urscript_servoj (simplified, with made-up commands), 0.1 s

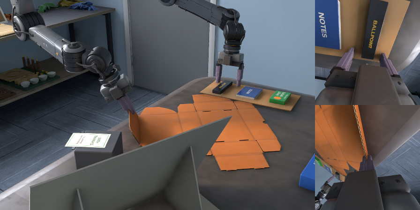R joints -1 -4 -3 84 -35 -61 74, 461 -84 51, 28 35 -89, -55 -71 -45, 2. L joints 20 22 13 49 -58 -62 -39, 478 424 18, 4 -14 -99, -96 -29 0, 80. Torso joints 551. Base. Camera 1424 -806 631, -68 60 -42, 67 74 -3
right: servoj([-0.0175, -0.0687, -0.0456, 1.4712, -0.6127, -1.0690, 1.2905])
right: rq_move(250)
left: servoj([0.3457, 0.3807, 0.2202, 0.8467, -1.0071, -1.0776, -0.6817])
left: rq_move(39)
set_torso([0.551])
set_base([0.000, 0.000, 0.0000])

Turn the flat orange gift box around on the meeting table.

right: servoj([-0.0186, -0.0691, -0.0308, 1.4709, -0.6278, -1.0813, 1.2920])
right: rq_move(255)
left: servoj([0.3455, 0.3807, 0.2119, 0.8363, -0.9920, -1.0666, -0.6920])
set_base([0.000, 0.000, -0.0003])
